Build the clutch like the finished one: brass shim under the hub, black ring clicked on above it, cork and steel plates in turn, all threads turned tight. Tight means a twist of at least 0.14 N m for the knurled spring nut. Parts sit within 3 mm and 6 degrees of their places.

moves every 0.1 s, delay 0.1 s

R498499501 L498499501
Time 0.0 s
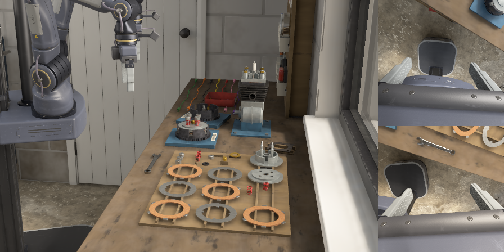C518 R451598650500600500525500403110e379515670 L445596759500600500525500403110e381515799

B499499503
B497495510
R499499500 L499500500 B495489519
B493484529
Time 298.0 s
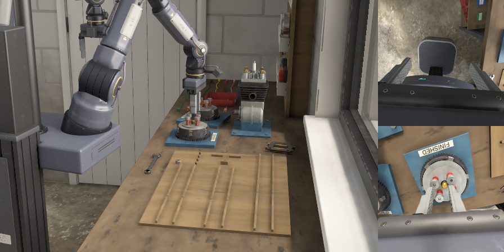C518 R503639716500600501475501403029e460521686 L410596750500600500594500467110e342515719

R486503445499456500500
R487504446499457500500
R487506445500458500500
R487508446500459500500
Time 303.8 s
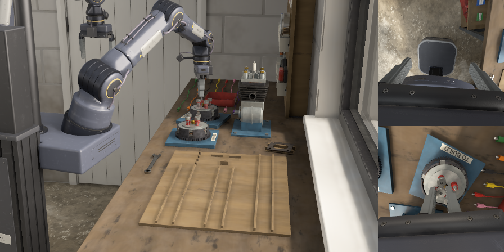C518 R510638777500600499485501599018e479549709 L410596750500600500594500467110e342515718

R502502515
R500500504501499500500
hold
hold
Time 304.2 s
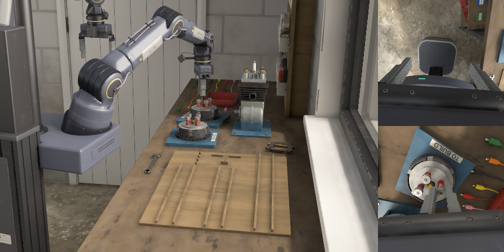C518 R511640783500600500479500598018e479556715 L410596750500600500594500467110e342515718

R499499499500499500500
R499499500500494500500
R499500500500489499500
R499500499500487499500
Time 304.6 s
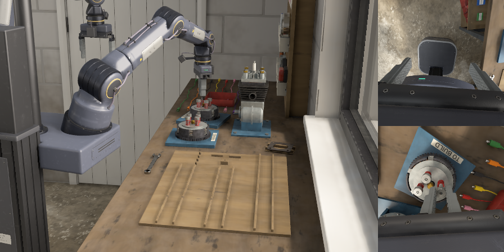C518 R511640783500600500473500596018e479557715 L410596750500600500594500467110e342515718

R499500499500487500500
R499500499500487500500
R499501499500488500500
R499502499500492500500
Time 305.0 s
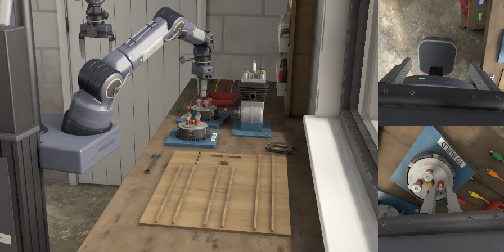C518 R511640783500600500455500589018e480557715 L410596750500600500594500467110e342515718

R499504499
R499504499
R499505499
R499505499
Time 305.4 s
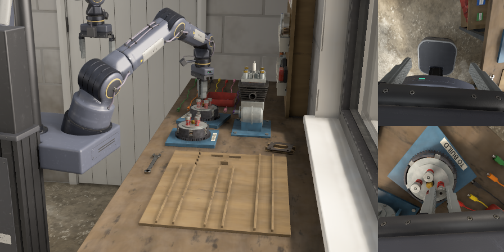C518 R511642783500600500451500587018e480558715 L410596750500600500594500467110e342515718

R499504499
hold
hold
R499500499500523500500
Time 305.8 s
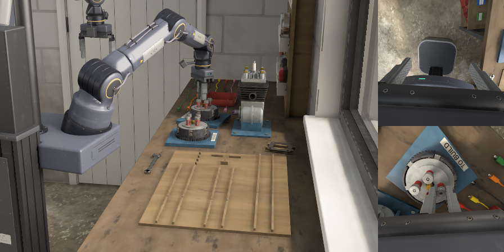C518 R511644783500600500451500587018e480559715 L410596750500600500594500467110e342515718

R499500500500546500500
R499500500500555500500
R499500500500555500500
R499500499500557499500
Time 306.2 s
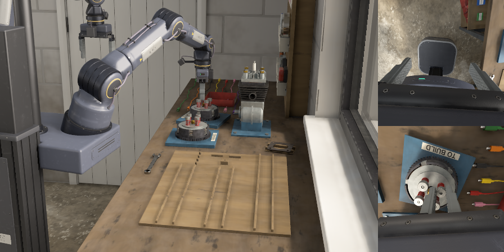C518 R511644783500600500512500599018e478558717 L410596750500600500594500467110e342515718

R499500499500557499500
R500500499500556500500
R500500499500557500500
R500500499500557500500
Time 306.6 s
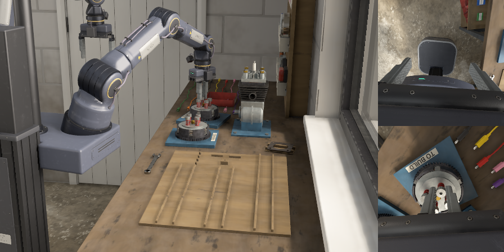C518 R511644783500600500581500558018e475557719 L410596750500600500594500467110e342515718

R500500499500556500500
R499500499500557500500
R499500499500557500500
R499500499500557500500
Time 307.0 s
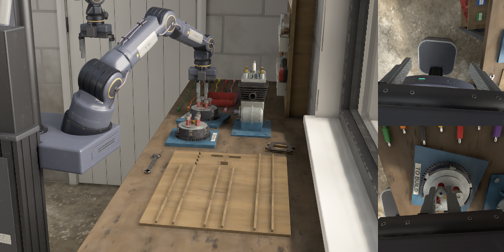C518 R511644783500600500598500479018e472557721 L410596750500600500594500467110e342515718

R499500499500556500500
R500500499500557500500e489503509
R499500499500556500500
R499500499500556500500
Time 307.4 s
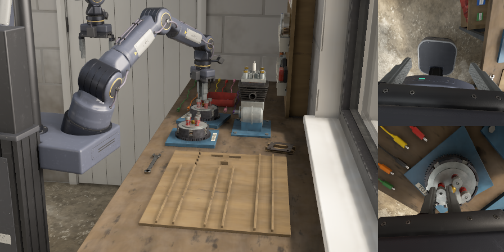C518 R511644783500600500551500414018e468557724 L410596750500600500594500467110e342515718

R499500499500557500500
R499500499500557500500
R499500499500557500500
R499500499500556500500
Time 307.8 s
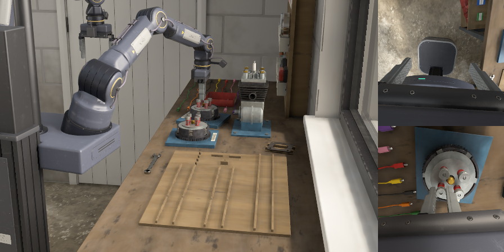C518 R511644783500600500470500405018e464557726 L410596750500600500594500467110e342515718

R499500499500557500500
R499500499500556500500
R499500499500556500500
R499500499500557500500
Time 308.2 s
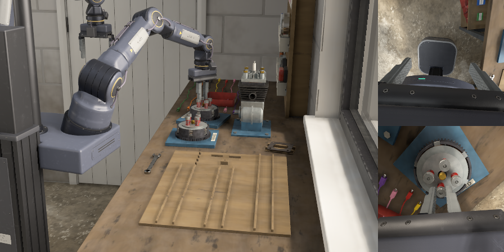C518 R511644783500600500410500457018e461558729 L410596750500600500594500467110e342515718

R499500499500557500500
R499500499500557500500
R499500499500553500510
R499500499500533500507
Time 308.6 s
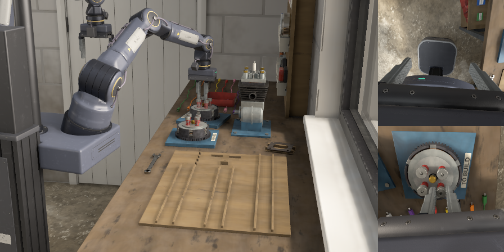C518 R511644783500600500407500537018e458560731 L410596750500600500594500467110e342515718

R499500499500513500500
hold
R499499499500496500500
R499499499500476500500
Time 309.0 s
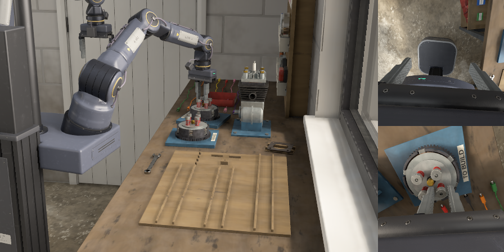C518 R511644783500600500416500555025e456561732 L410596750500600500594500467110e342515718

R500499500500456500500e504500498
R500498500500445499500
R498499500500444500500
R499499499500442500500
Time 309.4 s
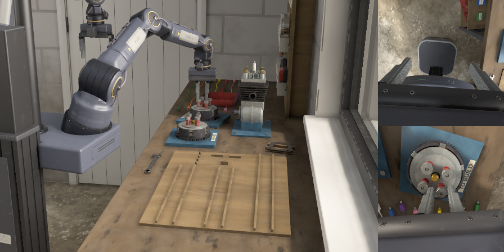C518 R511644783500600500400500495025e458560731 L410596750500600500594500467110e342515718

R500499499500443500500
R499498499500443500500
R498499499500443500500
R499499499500444500500
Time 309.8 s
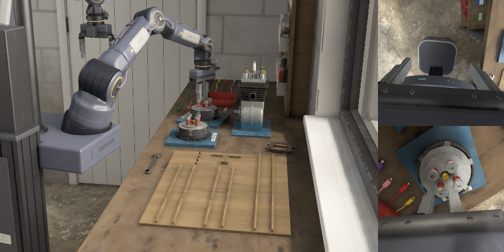C518 R511644783500600500437500422025e462558728 L410596750500600500594500467110e342515718

R500499499500443500500
R499499499500443500500
R499499499500444500500
R499498500500444500500
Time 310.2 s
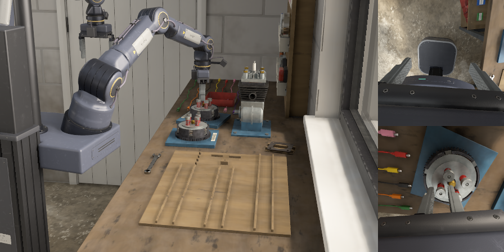C518 R511645783500600500515500401025e466557725 L410596750500600500594500467110e342515718

R499498499500443500500
R499499499500444500500
R499499499500442500500
R499499499500442500500
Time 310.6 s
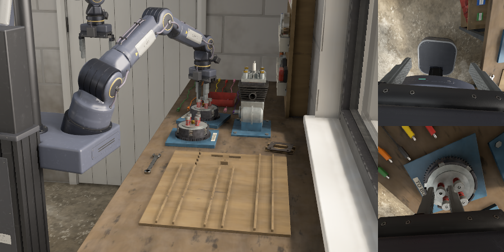C518 R511644783500600500584500445025e469556723 L410596750500600500594500467110e342515718

R499499499500444500500e505502497
R499499499500443500500
R499499500500443500500
R499499500500444500500
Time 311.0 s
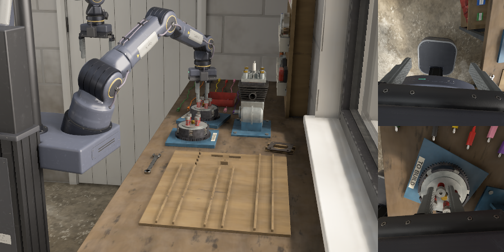C518 R511644783500600500597500525025e472557721 L410596750500600500594500467110e342515718

R499499499500443500500
R499498499500442500500
R499499499501443500500
R499499500501442500500
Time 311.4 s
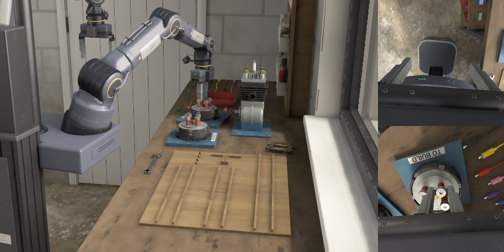C518 R511644783500600500546500589025e476558718 L410596750500600500594500467110e342515718

R499499499500443499500
R499499499500443499500
R499499499500448500500
R499499499500467500500
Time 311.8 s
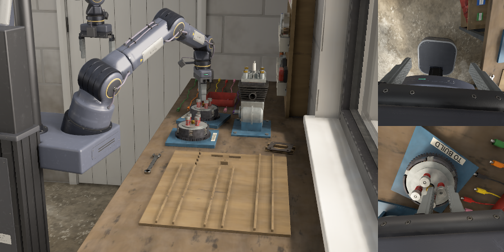C518 R511644783500600500465500594025e479558716 L410596750500600500594500467110e342515718

R499499500500488500500
hold
R498499500500500500475
hold
hold
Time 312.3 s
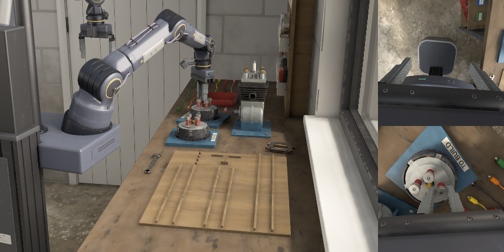C518 R511644783500600500447500585025e481559715 L410596750500600500594500467110e342515718

hold
hold
hold
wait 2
R499499499500523500500
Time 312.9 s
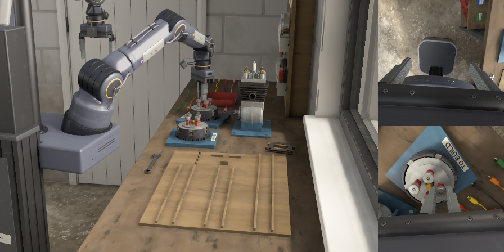C518 R511644783500600500447500585018e481559715 L410596750500600500594500467110e342515718

R499499499500546500500
R499499499500556500500
R499499499500557500500
R499499499500557500500
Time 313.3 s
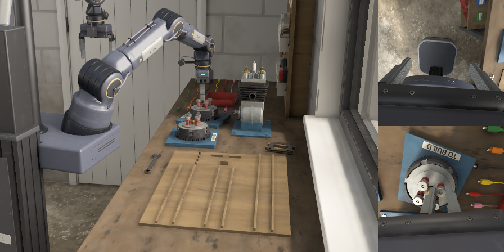C518 R511644783500600500509500600018e479558716 L410596750500600500594500467110e342515718

R499499499500556500500
R499499499500556500500
R499499500500556500500
R499499500500557500500
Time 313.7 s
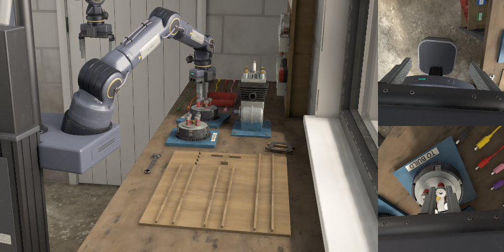C518 R511644783500600500579500561018e476557718 L410596750500600500594500467110e342515718

R499499500500558500500
R499499500500557500500
R499499500500557500500
R499499500500556500500
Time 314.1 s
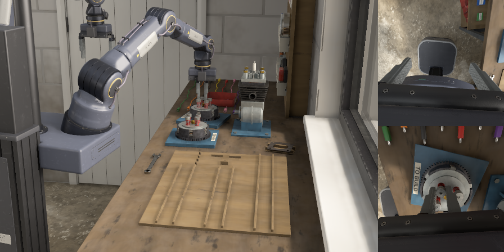C518 R511644783500600500598500481018e472557721 L410596750500600500594500467110e342515719

R499499500500557500500e488502509
R500499499500557500500
R500499499500558500500
R500499499500557499500
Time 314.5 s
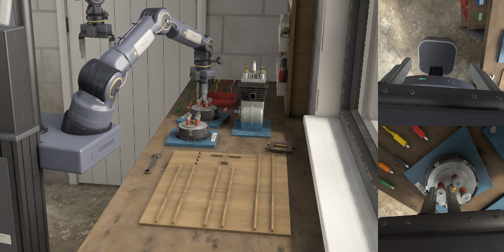C518 R511644783500600500553500415018e468557724 L410596750500600500594500467110e342515718

R500499499500558499500
R500499499500558500500
R500499499500558500500
R500499499500556500500
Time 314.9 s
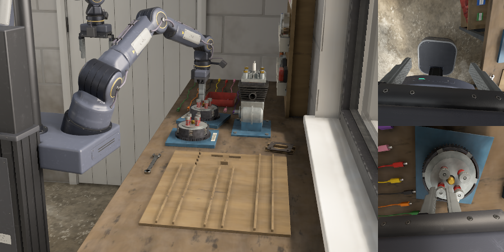C518 R511644783500600500472500404018e464557726 L410596750500600500594500467110e342515718

R500499499500557499500
R500499499500556499500
R500499499500557500500
R500499499500557500500
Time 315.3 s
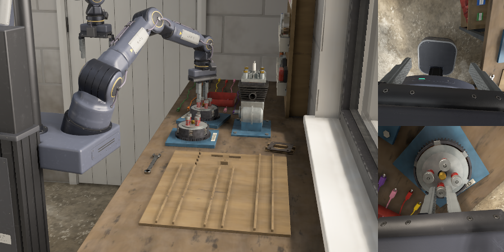C518 R511644783500600500410500456018e461558729 L410596750500600500594500467110e342515718

R499499499500557499500
R499499499500556499500
R499499499500552500510
R499499499500533500507
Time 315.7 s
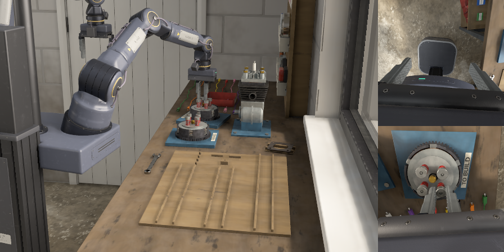C518 R511644783500600500407500537018e458560731 L410596750500600500594500467110e342515718

hold
R499499499500502500500
hold
hold
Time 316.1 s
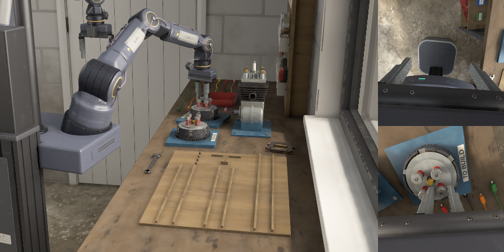C518 R511644783500600500416500555025e457561732 L410596750500600500594500467110e342515718

R499499499500496500500
R499499499500477500500
R499499499500456500500e504500498
R500499499500445499500
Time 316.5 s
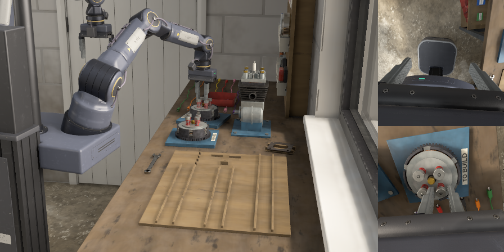C518 R511644783500600500406500534025e457560731 L410596750500600500594500467110e342515718

R499499500500444500500
R499499499500443500500
R499499499500443500500
R499498499500443500500
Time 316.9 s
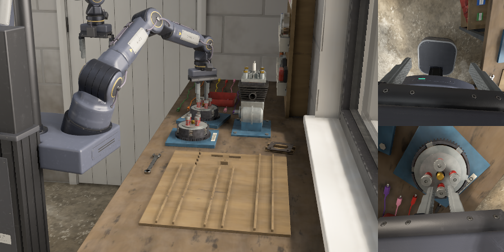C518 R511645783500600500411500454025e460559729 L410596750500600500594500467110e342515718

R499499499500443500500
R500499499500443500500
R499499499500443500500
R499499500500442500500
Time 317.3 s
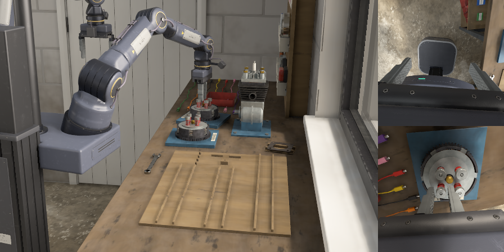C518 R511645783500600500475500403025e464558727 L410596750500600500594500467110e342515718

R499499499500444500500
R499498499500442500500
R499498499500443500500
R498499500500443500500
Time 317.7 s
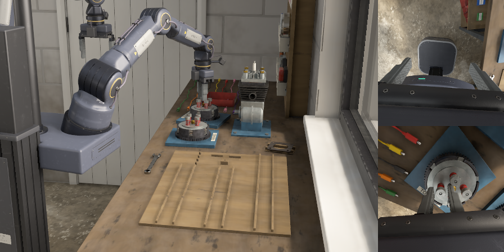C518 R511644783500600500555500416025e468557724 L410596750500600500594500467110e342515718

R499499499500443500500
R499499499500443500500e506501496
R499499499500444500500
R499499499500443500500
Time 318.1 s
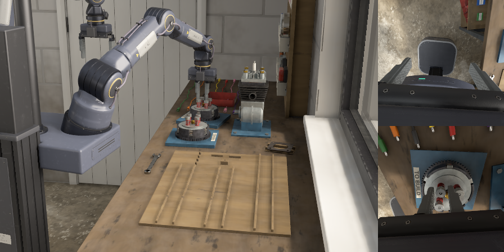C518 R511644783500600500599500484025e471557722 L410596750500600500594500467110e342515718

R499499499500443500500
R499499499500444500500
R499499500500444500500
R499499500500444500500
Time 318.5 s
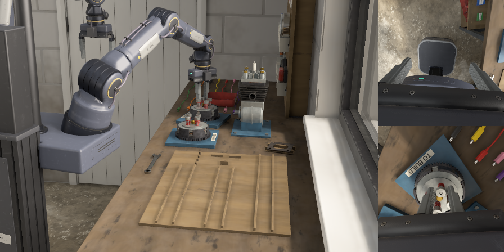C518 R511644783500600500578500563025e475557719 L410596750500600500594500467110e342515718

R499499499500443500500
R499499499501444500500
R499499499501443500500
R499499499500443500500
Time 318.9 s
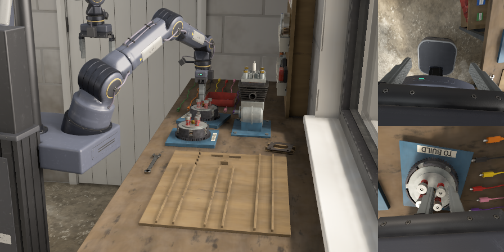C518 R511644783500600500505500600025e478558717 L410596750500600500594500467110e342515718

R499499499500447500500
R499499499500467500500
hold
hold
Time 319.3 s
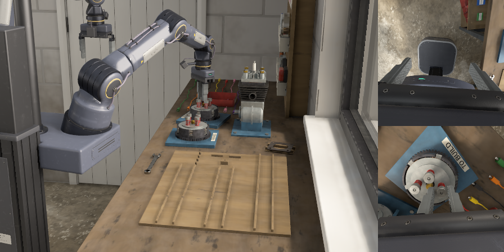C518 R511644783500600500447500585025e481560715 L410596750500600500594500467110e342515718

R499499500500500499475
hold
hold
hold
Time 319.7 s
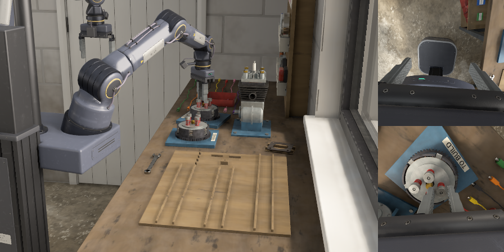C518 R511644783500600500447501585020e481559715 L410596750500600500594500467110e342515718

hold
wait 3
R498499499501524500500
R498499499501547500500
R499499499500555500500
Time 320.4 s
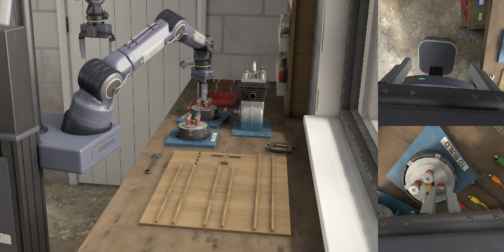C518 R511644783500600500459500591018e480559715 L410596750500600500594500467110e342515718

R499499499500556500500
R499499499500556500500
R499499500500557500500
R499499500500557500500
